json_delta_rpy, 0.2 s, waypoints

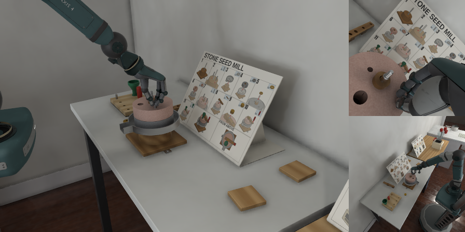R 537 104 173, 0 0 -100, 98 18 0, 0, tips 15 41 124, 24 55 125, 6 52 124. Base. Camera 366 -887 579, 21 88 -42, 97 -25 -5

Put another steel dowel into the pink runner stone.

{"arm": {"position": {"x": 11.7, "y": -0.6, "z": -0.1}, "rotation": {"roll": -0.3, "pitch": -0.1, "yaw": -0.1}, "thumb": {"thumb_x": 1.0, "thumb_y": 8.5, "thumb_z": -2.9}, "index": {"index_x": -1.7, "index_y": -6.4, "index_z": -2.1}, "middle": {"middle_x": 0.0, "middle_y": -2.9, "middle_z": -1.0}}}
